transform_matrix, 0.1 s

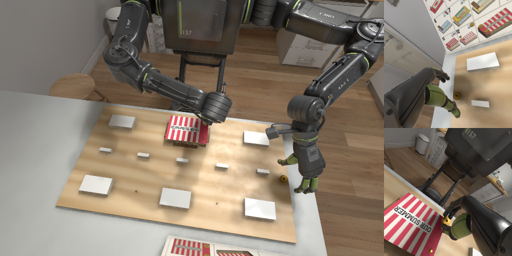R 368 61 71, 0 -1 -100, -100 -5 0, 17, tips 15 31 124, 24 62 124, 6 64 125, -10 43 56, -21 41 51. L 539 341 67, -1 -1 -100, -87 -49 1, 79, tips 15 0 125, 24 -93 125, 7 -95 125, -10 -40 66, -21 -39 60. Base. Camera 777 59 636, -54 -6 -84, -14 99 2
right matrix: 0.051 -0.999 -0.003 0.368 -0.999 -0.051 -0.010 0.061 0.010 0.003 -1.000 0.071; gripper: 0.017; thumb: 0.015 0.031 0.124; index: 0.024 0.062 0.124; middle: 0.006 0.064 0.125; ring: -0.010 0.043 0.056; little: -0.021 0.041 0.051
left matrix: 0.495 -0.869 -0.007 0.539 -0.869 -0.495 -0.013 0.341 0.008 0.013 -1.000 0.067; gripper: 0.079; thumb: 0.015 0.000 0.125; index: 0.024 -0.093 0.125; middle: 0.007 -0.095 0.125; ring: -0.010 -0.040 0.066; little: -0.021 -0.039 0.060
base: 0.000 0.000 0.000

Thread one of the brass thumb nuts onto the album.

right matrix: 0.051 -0.999 -0.002 0.369 -0.999 -0.051 -0.009 0.062 0.009 0.002 -1.000 0.067; gripper: 0.002; thumb: 0.015 0.037 0.122; index: 0.023 0.060 0.124; middle: 0.006 0.058 0.123; little: -0.021 0.041 0.052
left matrix: 0.503 -0.864 -0.008 0.539 -0.864 -0.503 -0.006 0.341 0.001 0.010 -1.000 0.063; gripper: 0.065; thumb: 0.015 -0.003 0.124; index: 0.024 -0.081 0.125; middle: 0.007 -0.083 0.125
